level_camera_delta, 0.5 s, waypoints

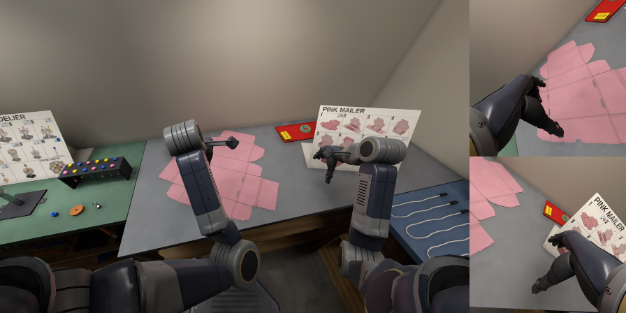R 340 478 384, 0 100 0, 0 0 100, 96, tips 15 -12 123, 21 106 124, 4 105 125, -13 106 122, -28 104 102. L -92 425 369, 0 100 0, 0 0 -100, 72, tips 15 12 123, 15 -105 124, 6 -44 75, -10 -40 66, -21 -39 60. Base. Head 0 47. Camera 1424, 0 73 68, 100 0 0

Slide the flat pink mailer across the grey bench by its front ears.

R500500500500500500476i494500500m502439453r503433448l507434461 L500500500500500500499t500500500i500500501m500500500r500500500l500500501 B500500500 E500500
